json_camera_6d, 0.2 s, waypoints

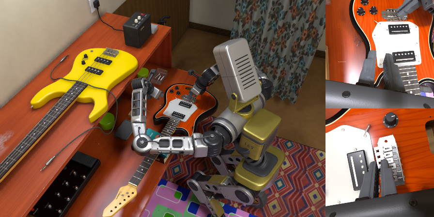R 152 -70 1807, -42 49 76, 45 -62 65, 5. L -16 -76 1656, 44 18 88, 73 49 -47, 14. Base. Camera 1368, -3 -68 -73
{"right": {"position": [0.152, -0.070, 1.807], "rotation": [-0.788, -0.614, -0.040, 0.448, -0.617, 0.647], "gripper": 0.005}, "left": {"position": [-0.016, -0.076, 1.656], "rotation": [0.516, -0.852, -0.091, 0.732, 0.494, -0.469], "gripper": 0.014}, "base": [0.000, 0.000, 0.000]}

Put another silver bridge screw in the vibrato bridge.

{"right": {"position": [0.152, -0.069, 1.808], "rotation": [-0.786, -0.616, -0.039, 0.448, -0.613, 0.650], "gripper": 0.000}, "left": {"position": [-0.016, -0.076, 1.656], "rotation": [0.516, -0.852, -0.091, 0.732, 0.494, -0.469], "gripper": 0.014}, "base": [0.000, 0.000, 0.000]}
